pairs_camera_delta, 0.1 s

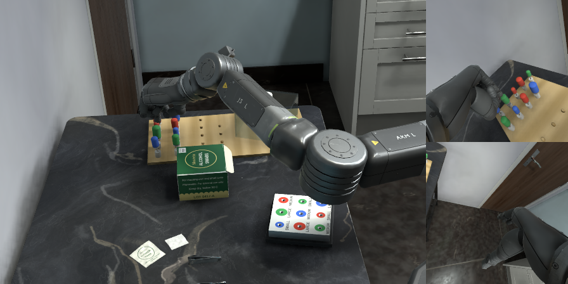R 282 -384 1587, 6 84 55, -88 -22 42, 96, tips 15 -12 123, 21 106 124, 4 106 125, -13 107 122, -28 104 102. L -118 -50 1398, -22 69 69, 90 42 -14, 0, tips 22 -44 80, 17 -46 124, 6 -44 75, -10 -40 66, -22 -39 60. Camera 796, -5 -84 -55

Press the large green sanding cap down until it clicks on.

R: position x=+0 y=+0 z=+0 rotation rx=-0.1 ry=+0.1 rz=+0.0 | L: position x=+0 y=+5 z=+2 thumb thumb_x=+0 thumb_y=+0 thumb_z=+0 index index_x=-1 index_y=-1 index_z=+1 middle middle_x=+0 middle_y=+0 middle_z=+0 ring ring_x=+0 ring_y=+1 ring_z=+1 little little_x=+0 little_y=+0 little_z=+1
